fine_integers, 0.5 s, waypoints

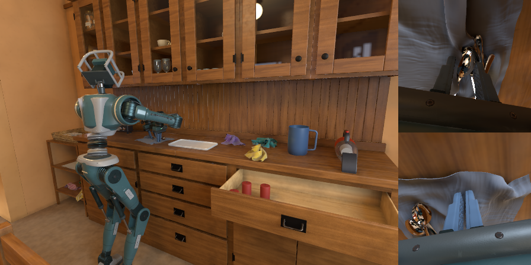R 453 -38 199, 0 14 -99, -100 -1 0, 6. L 506 81 210, 24 -7 -97, 93 -26 25, 29. Base. Camera -770 -1289 599, 80 56 -20, 57 -82 -3
45263,-3824,19932,-21578,21372,1519,573,50580,8056,20981,23307,17769,2189,2921,0,0,0

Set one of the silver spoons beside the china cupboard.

45262,-3826,19632,-21565,21362,1515,784,50559,8008,20901,23344,17798,2171,2025,-5,-16,0
